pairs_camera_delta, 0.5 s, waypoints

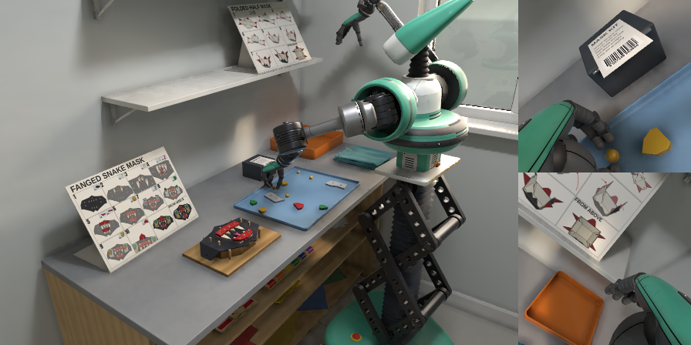R 410 -590 1979, 2 92 40, -78 -23 58, 96, tips 15 -12 123, 21 106 124, 4 106 125, -13 107 122, -28 104 102. L 64 55 1888, 2 91 41, 81 22 -54, 24, tips 15 -27 124, 24 -66 126, 6 -66 125, -10 -40 66, -21 -39 59. Base. Camera 827, -2 -92 -40

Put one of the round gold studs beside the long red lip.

R: position x=+1 y=+0 z=+0 rotation rx=-0.1 ry=+0.1 rz=-0.2 | L: position x=+0 y=+4 z=+3 rotation rx=+0.2 ry=-0.4 rz=-0.4 grip=-6 thumb thumb_x=+0 thumb_y=-4 thumb_z=+0 index index_x=+0 index_y=+5 index_z=+0 middle middle_x=+0 middle_y=+4 middle_z=+0 ring ring_x=+0 ring_y=+0 ring_z=+0 little little_x=+0 little_y=+0 little_z=-1 | base forward=+0 left=+0 turn_left=+0.0
